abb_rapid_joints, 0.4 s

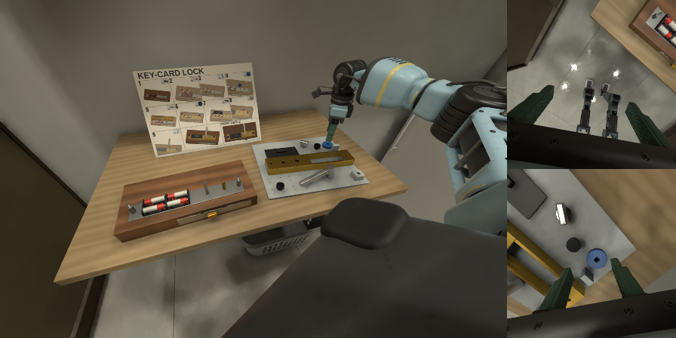R joints 131 79 -102 67 -87 89 -41, 465 -662 73, 0 0 -100, 50 -87 0, 58. L joints 153 39 -88 113 -59 100 -103, 404 154 283, 0 0 -100, 0 -100 0, 110. Torso joints 344. Base. Head -40 43. Camera 198 -54 450, 55 -47 -69, -65 -76 0
T_ROB_R: MoveAbsJ [131.3,78.6,-101.8,67.4,-87.2,88.6,-41.4], vmax, fine, tool0;
T_ROB_R: g_MoveTo 58.1;
T_ROB_L: MoveAbsJ [153.0,39.4,-88.0,112.7,-58.5,100.2,-103.3], vmax, fine, tool0;
T_ROB_L: g_MoveTo 110.0;
Set_torso [344.1];
Set_base [0.0,0.0,0.0];
Set_head [-40.5,43.3];

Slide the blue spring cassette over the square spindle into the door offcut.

T_ROB_R: MoveAbsJ [129.9,78.1,-102.0,64.7,-86.6,87.2,-42.9], vmax, fine, tool0;
Set_base [0.0,-0.1,0.0];
